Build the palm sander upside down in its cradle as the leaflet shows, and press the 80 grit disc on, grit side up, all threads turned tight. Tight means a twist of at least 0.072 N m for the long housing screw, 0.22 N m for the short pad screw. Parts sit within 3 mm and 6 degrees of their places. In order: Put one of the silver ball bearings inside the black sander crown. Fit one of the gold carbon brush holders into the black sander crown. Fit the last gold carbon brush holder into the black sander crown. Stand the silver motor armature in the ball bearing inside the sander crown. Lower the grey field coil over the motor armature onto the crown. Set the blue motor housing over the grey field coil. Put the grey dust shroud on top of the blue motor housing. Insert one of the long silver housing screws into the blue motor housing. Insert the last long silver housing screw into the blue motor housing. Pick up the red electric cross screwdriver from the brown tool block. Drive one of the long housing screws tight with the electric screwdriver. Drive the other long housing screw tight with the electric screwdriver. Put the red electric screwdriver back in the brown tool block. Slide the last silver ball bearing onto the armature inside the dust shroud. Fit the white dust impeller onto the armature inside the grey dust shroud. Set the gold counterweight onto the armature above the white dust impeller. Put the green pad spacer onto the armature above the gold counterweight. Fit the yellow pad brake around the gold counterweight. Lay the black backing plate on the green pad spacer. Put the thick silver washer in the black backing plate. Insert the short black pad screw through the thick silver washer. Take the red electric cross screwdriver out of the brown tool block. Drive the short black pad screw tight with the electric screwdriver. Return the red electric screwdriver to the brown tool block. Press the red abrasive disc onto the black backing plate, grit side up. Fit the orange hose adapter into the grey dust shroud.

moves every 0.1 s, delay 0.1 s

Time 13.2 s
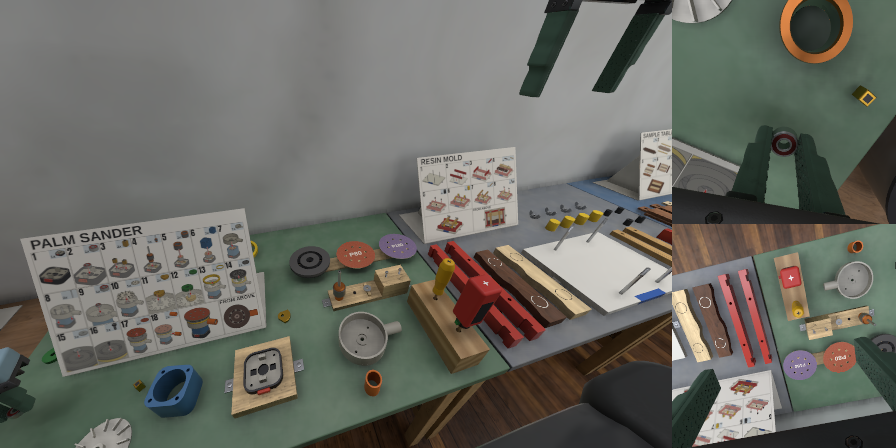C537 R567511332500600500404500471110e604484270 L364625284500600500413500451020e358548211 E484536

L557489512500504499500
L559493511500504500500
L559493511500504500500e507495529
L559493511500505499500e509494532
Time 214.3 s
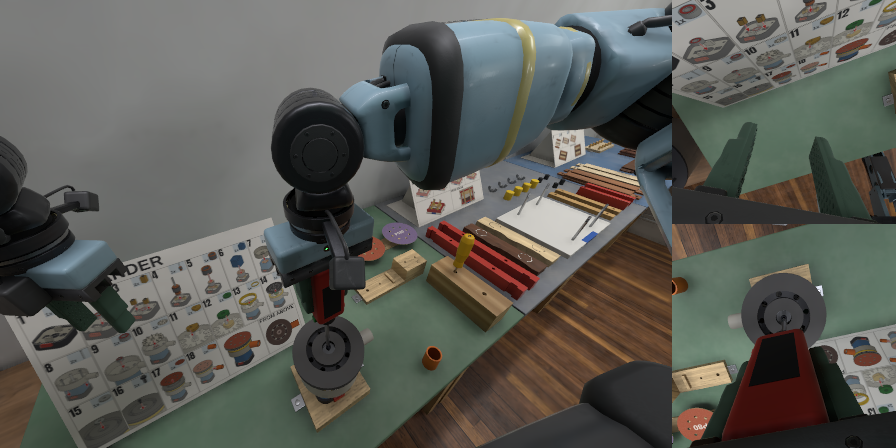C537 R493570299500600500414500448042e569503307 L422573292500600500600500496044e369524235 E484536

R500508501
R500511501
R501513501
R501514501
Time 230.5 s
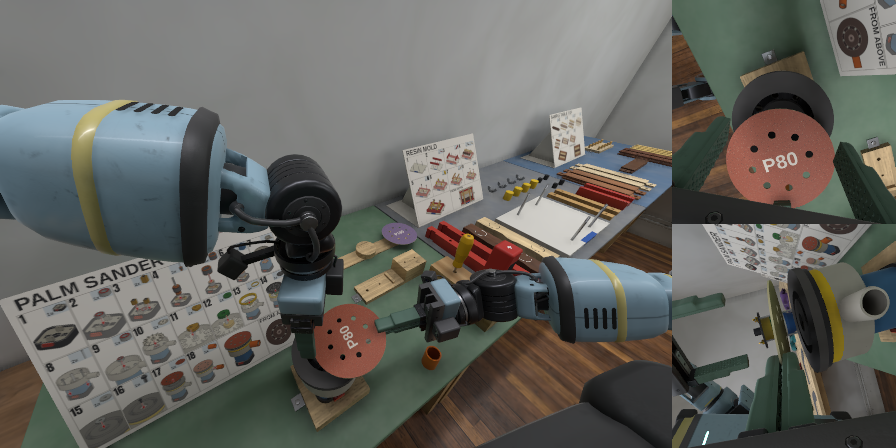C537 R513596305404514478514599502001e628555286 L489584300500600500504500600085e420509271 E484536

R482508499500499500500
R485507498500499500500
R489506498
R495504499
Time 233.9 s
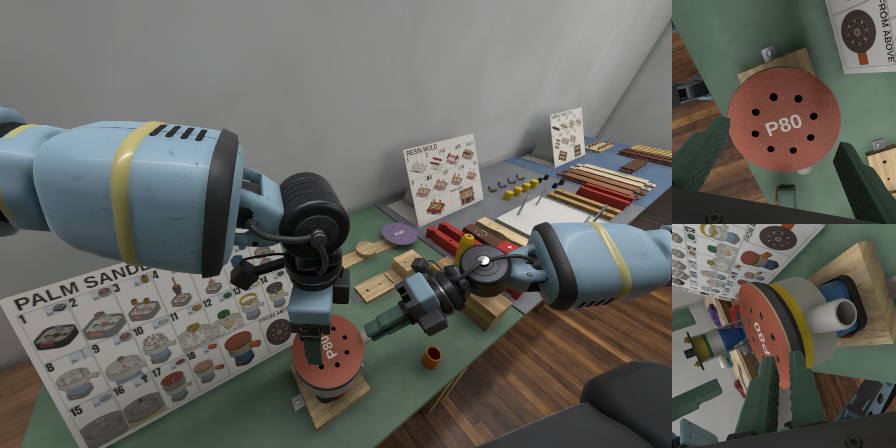C537 R512601305416550479549586512011e624542292 L492592300500600500504500600085e424513274 E484536

L507530500
L502524500
L500518500
L500515499
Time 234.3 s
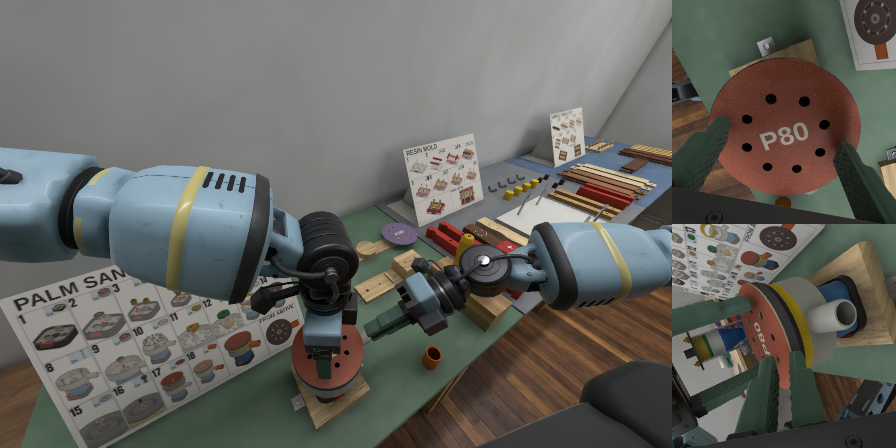C537 R512601305416550479549586512011e624542292 L494603300500600500504500600085e427519277 E484536

L500513500e505503502
L500517500
L500518500
hold
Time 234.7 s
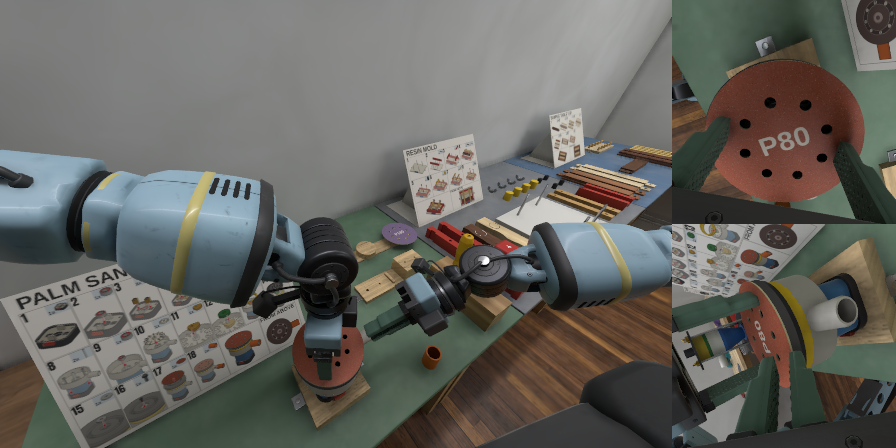C536 R512601305416551479549586512011e624542292 L494603301500600501504499600085e428518278 E484536

hold
R509499504 L500504500
R519498506501499499507e513507484 L498491500
R528500506507493497500e516509480 L491478499500502500500
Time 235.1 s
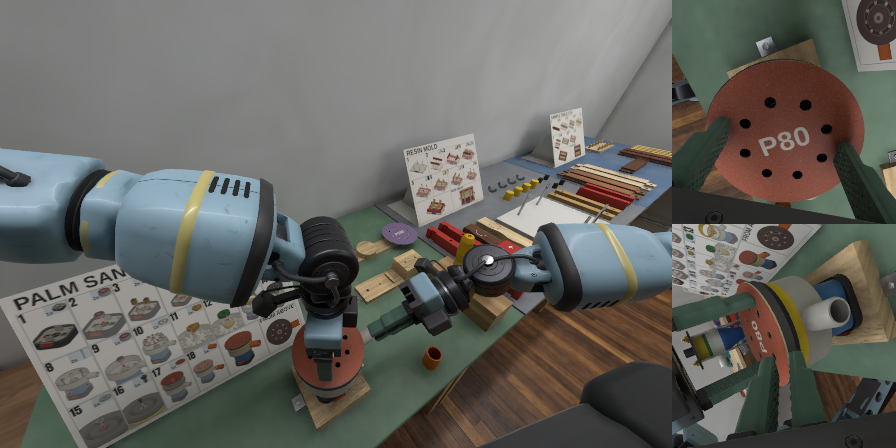C537 R516600305417551479550586512015e627543288 L494602299500600500504500600085e427517276 E484536

R533505503515486494512e513506482 L480469497500505500500
R534511503521481492500e510506485 L463471495500511500500
R533515504524478493510 L449473496500517500500
R532517504526477495500 L443476496500521500500
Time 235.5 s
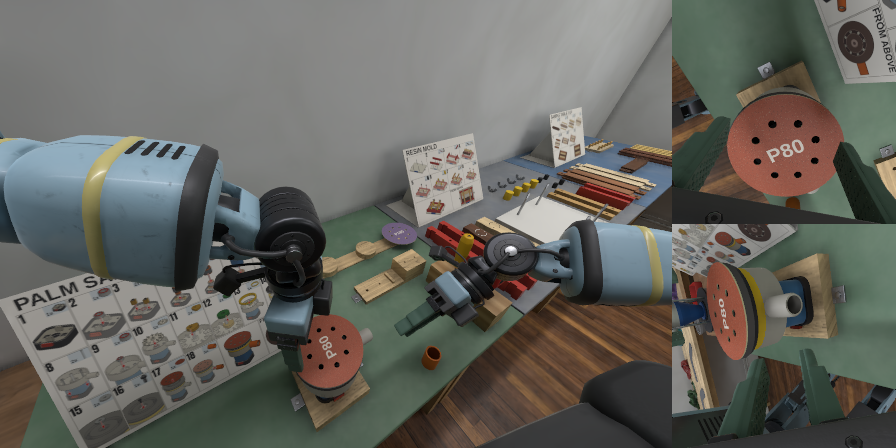C537 R531605308428565475549572549037e632546281 L479590298500600500520500598085e411511269 E484536

R530516504527477497509 L442478494499524500500
R529515503527477499500 L442477494500525500500
R528515503527477502505 L442478494500525500500
R528514505527477504500 L441478494499525500500
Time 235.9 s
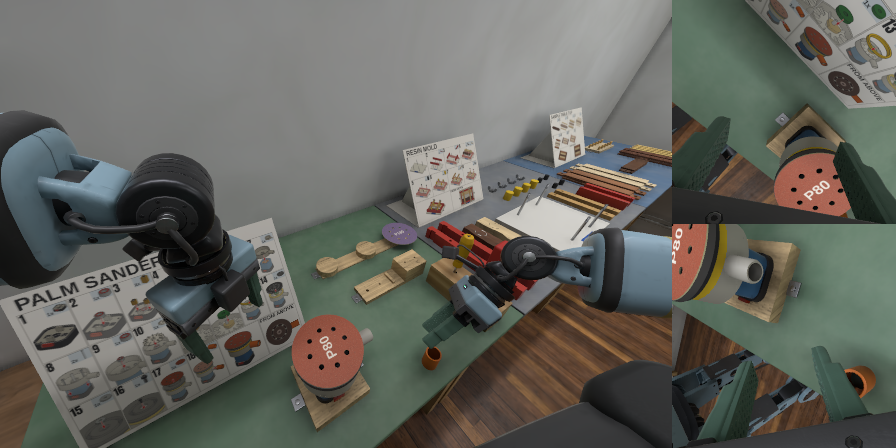C537 R544611310436575482525543587051e637549273 L454580296500600501554499584085e389512255 E484536

R528514505526477506500 L442479495499523500500
R528516504524478509500 L444482495500520500500
R527519503522480510500 L447486495500516501500e473508466
R518521502515485507500 L459497496500510501500e482507475
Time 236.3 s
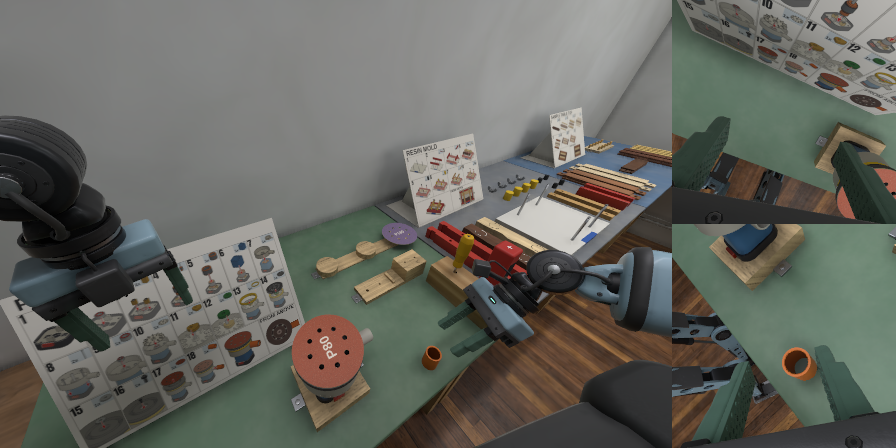C537 R557618311432572488491509599051e641551264 L429572293501600500577499564085e374516239 E484536

R506521501508492504500 L473507498
R500514500 L486508500
R499506500501499500500
hold
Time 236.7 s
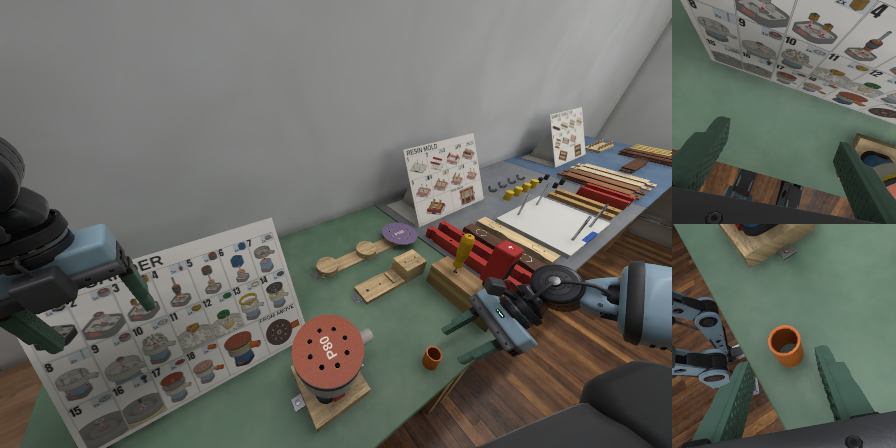C537 R558624311430571488484501599051e640551265 L422573292500600500579500561085e371519234 E484536

R500500500
R499500500 L500501500
R494506499
R488514498
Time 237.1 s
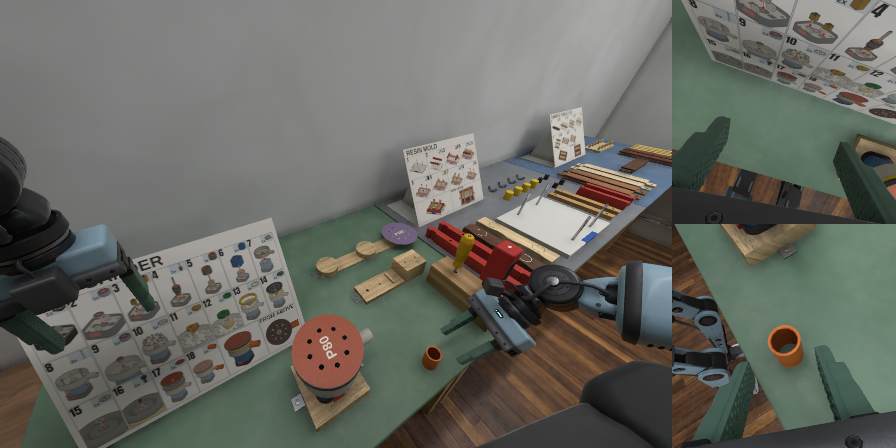C537 R557625311431571488483501599051e640551266 L422574292500600500579500561085e370519234 E484536

R484519498
R481521498
R483518497
R488512498500500500468
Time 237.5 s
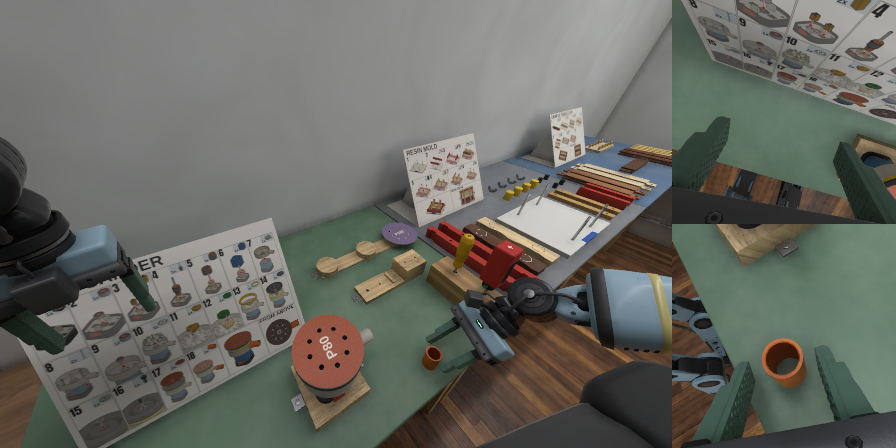C537 R549634310431571488483501599051e636552274 L422574292500600500579500561085e370519234 E484536

R494506499
hold
hold
hold
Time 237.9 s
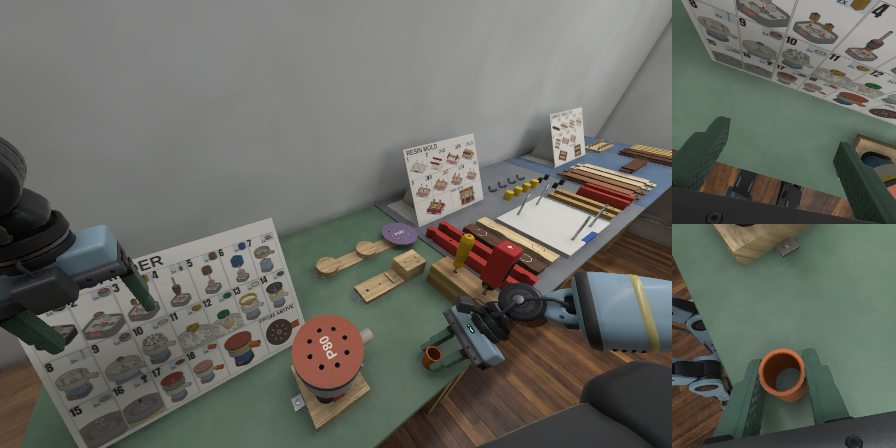C537 R548635310431571488483501599031e635553276 L422574292500600500579500561085e370519234 E484536

hold
R500490500500501499500
R499480501500504498500
R497480502499510494500
R496485503497516491500
